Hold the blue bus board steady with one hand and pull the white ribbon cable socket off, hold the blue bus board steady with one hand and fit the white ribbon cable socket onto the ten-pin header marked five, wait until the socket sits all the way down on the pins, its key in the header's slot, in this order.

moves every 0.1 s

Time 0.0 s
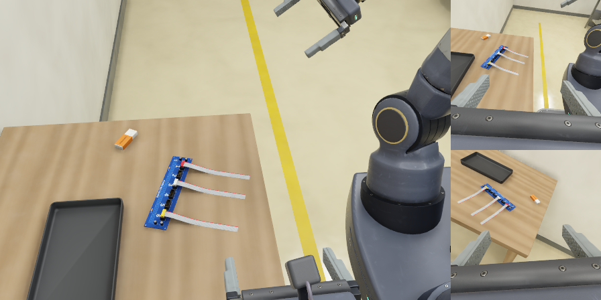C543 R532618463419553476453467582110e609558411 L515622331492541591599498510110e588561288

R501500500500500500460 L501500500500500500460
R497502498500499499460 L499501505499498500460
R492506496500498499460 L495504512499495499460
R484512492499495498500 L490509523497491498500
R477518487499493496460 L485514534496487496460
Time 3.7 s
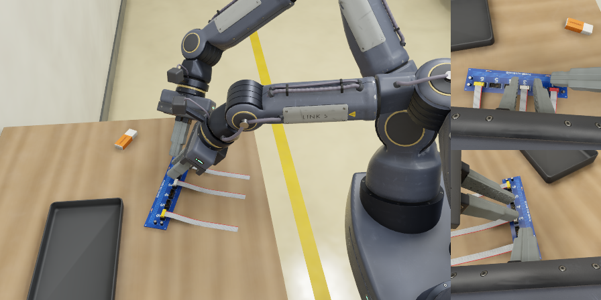C543 R472668426475571434406500535000e548578463 L472667414440579513520500598022e585609398

hold
hold
R500502496 L501501499
R499505494 L500503499
R498509492 L499506499
R497511492e491508504 L499508500
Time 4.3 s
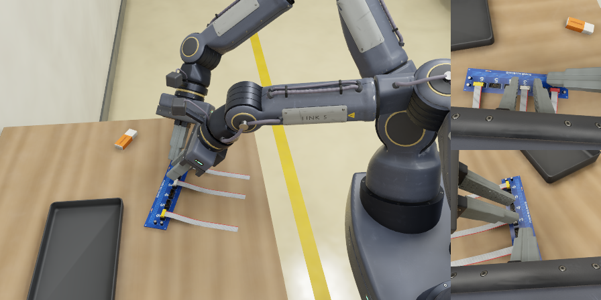C543 R471671424475571434406500535000e547579464 L472668414440579513520500598022e584610398

R497512493e492509505 L499508500
R499511496500501500500 L499508499
R500510498 L500508499
R501509499 L500507499
R501509500 L501506499
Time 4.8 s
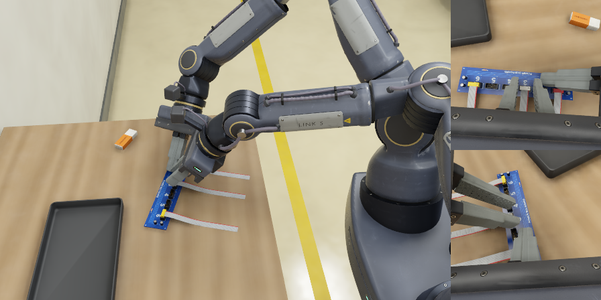C543 R470677422474570434407500536000e544583465 L471673414440579513520500598022e583611398

R502509500 L501505499
R502512500 Le498498499
R502515501 L500501500
hold
R502515501502500498500
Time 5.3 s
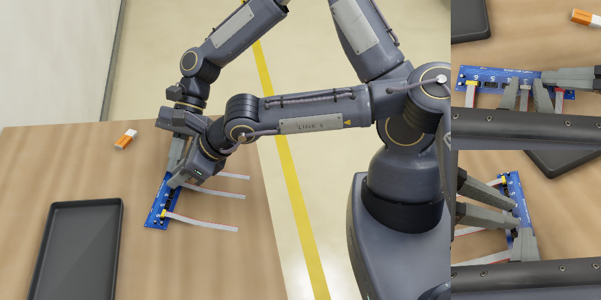C543 R470677422473569433407499536000e543584466 L472674414440579513520500598022e583611398

hold
L500500499500500500478
hold
hold
L499499500
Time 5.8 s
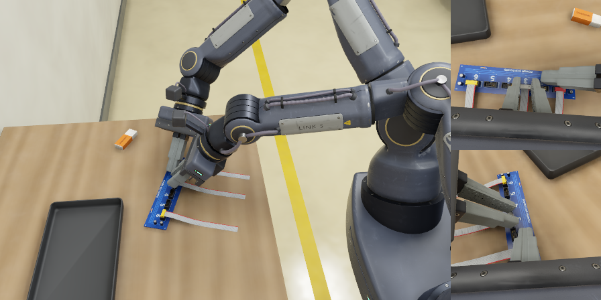C543 R470677422474569432406499535000e543584467 L472674414440579513520500598016e583611398

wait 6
L499498500
L499497500
L499495500
L499493500
L500492499
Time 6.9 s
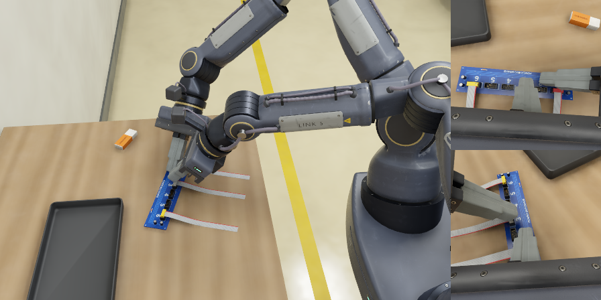C543 R470677422474569432406499535000e543584467 L471672414440579513520500598000e583611398

L500496498
L500497499
hold
hold
R500500499500500500500
hold
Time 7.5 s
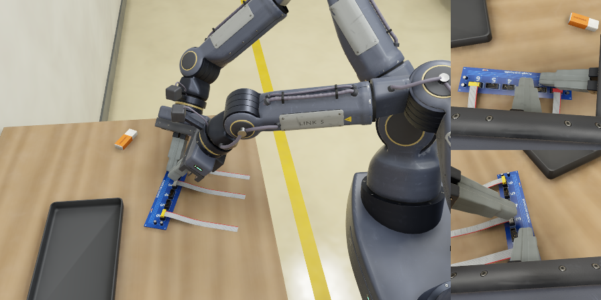C543 R470677422473568432406499535000e543584467 L471672414440579513520500598000e583610398

hold
hold
hold
R501502500 L501500499500500500522
R501504500
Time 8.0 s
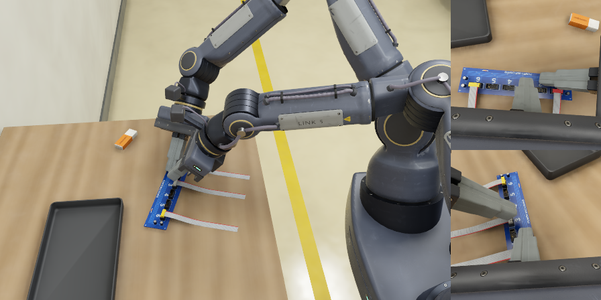C543 R469676422473568432406499535000e543584467 L471671414440579513520500598000e583610398

R501507500
R501509500
R502511500
R502513500
hold
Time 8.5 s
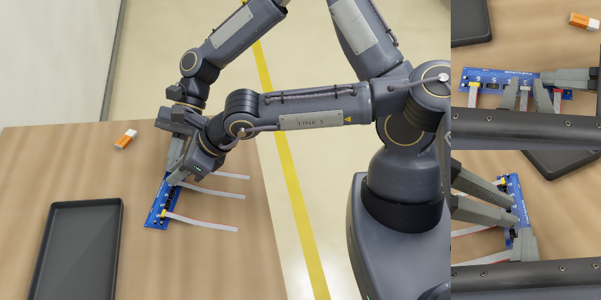C543 R469677422473567431406498535000e543585467 L471672414440579513520500598022e583610398

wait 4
L499500500
hold
hold
hold
L500502499
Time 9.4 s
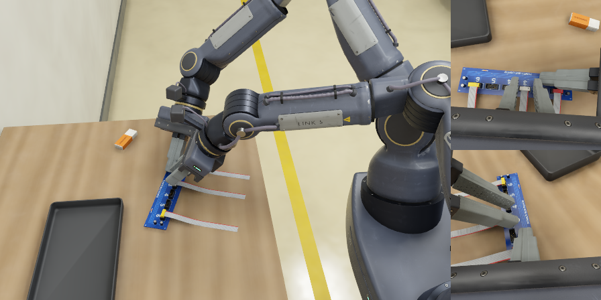C543 R469677422473567431406498535000e543585467 L471672414440579513520500598022e583610398

L500504499
L500506499
L500506499
L500504499
L500502499
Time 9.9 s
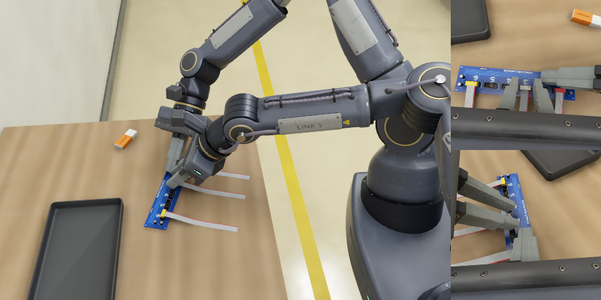C543 R469677422473567431406498535000e543585467 L471674414440579513520500598022e582611398

L500501499
L500501499500500500478
hold
hold
hold
hold
